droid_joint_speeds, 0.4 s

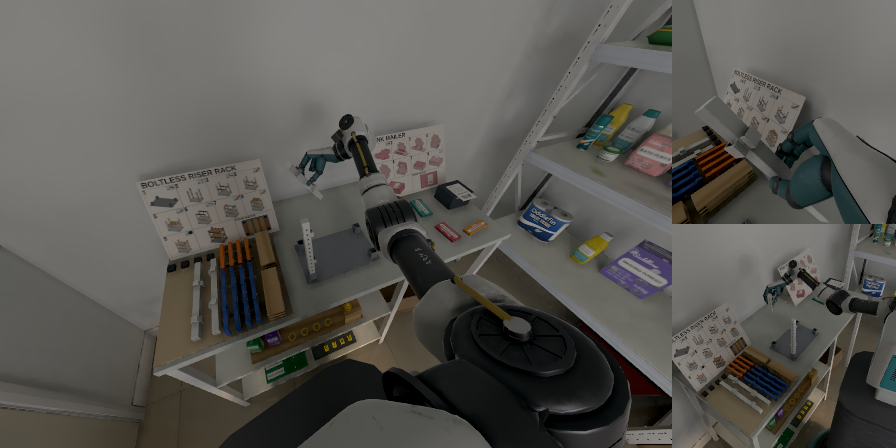R joints 59 25 52 65 -85 -15, 652 -298 280, -5 60 -80, 95 28 15, 14, tips 15 31 124, 25 60 126, 6 61 125, -10 43 56, -22 42 51. Torso joints 457. Base. Camera 62 -48 711, 59 -37 -71, -53 -85 0

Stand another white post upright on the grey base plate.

[-0.38, 0.15, 0.32, 0.52, 0.25, 0.22, 1.00, 0.000, 0.000, 0.000, 0.000, 0.000, 0.000, 0.000, 0.000, 0.000, 0.000, 0.000, 0.000, 0.000, 0.000, 0.000, 0.000, 0.000, 0.000, 0.000]
